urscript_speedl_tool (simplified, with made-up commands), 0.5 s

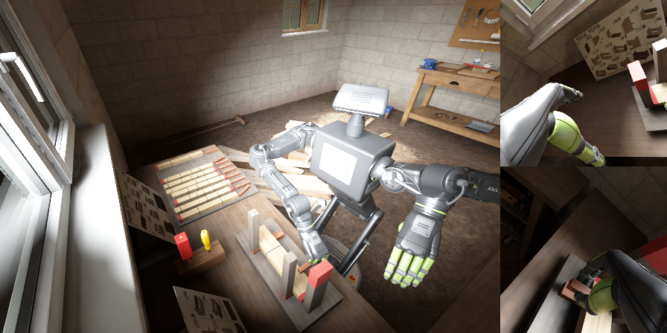R 209 765 468, -1 100 1, 51 1 -86, 11, tips 14 34 124, 23 60 125, 6 60 125, -10 43 56, -22 41 51. L 348 535 327, 0 100 0, 63 0 78, 96, tips 15 12 123, 21 -106 124, 4 -106 125, -13 -107 122, -28 -104 102. Base. Camera 896, -2 59 81, 100 3 0

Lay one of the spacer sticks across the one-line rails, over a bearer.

right: speedl(in_tool([-0.055, 0.013, 0.012, -0.02, 0.00, -0.03]), a=5)
right: rq_move(255)
right: set_thumb([0.000, 0.000, 0.000])
right: set_index([0.000, 0.000, 0.000])
right: set_middle([0.000, 0.000, 0.000])
right: set_ring([0.000, 0.000, 0.000])
right: set_little([0.000, 0.000, 0.000])
left: speedl(in_tool([0.000, 0.000, 0.000, 0.00, 0.00, 0.00]), a=5)
left: rq_move(0)
left: set_thumb([0.000, 0.000, 0.000])
left: set_index([0.000, 0.000, 0.000])
left: set_middle([0.000, 0.000, 0.000])
left: set_ring([0.000, 0.000, 0.000])
left: set_little([0.000, 0.000, 0.000])
set_base([0.000, 0.000, 0.000])
